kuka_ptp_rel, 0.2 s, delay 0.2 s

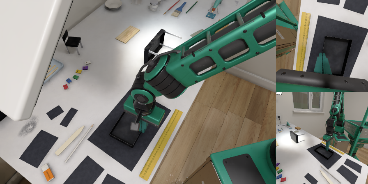R joints -48 30 20 114 13 36 99, 507 412 21, 0 0 -100, 66 75 0, 1. Camera 221 501 716, 54 -13 -83, -23 -97 0

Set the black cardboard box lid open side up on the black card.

GRIP(39.8)
